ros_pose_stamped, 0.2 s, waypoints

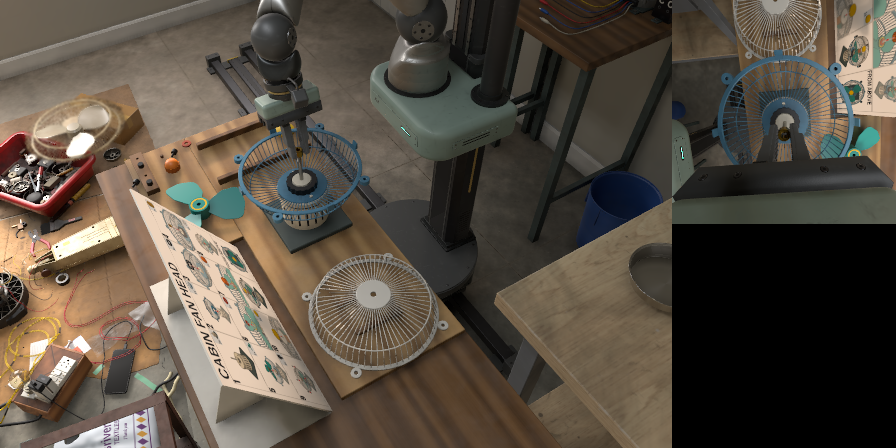R 452 216 1035, -1 21 -98, 100 4 -1, 16. Base. Camera 744 1024 1797, -27 -60 -76, -89 45 -4
pose: {position: {x: 0.4515, y: 0.2156, z: 1.0355}, orientation: {x: -0.689, y: -0.717, z: -0.070, w: 0.077}}
gripper: {position: 0.0157}
base: {forward: 0.0000, left: 0.0000, turn_left: 0.000}

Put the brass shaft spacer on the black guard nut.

pose: {position: {x: 0.4516, y: 0.2146, z: 1.0285}, orientation: {x: -0.689, y: -0.717, z: -0.070, w: 0.077}}
gripper: {position: 0.0005}
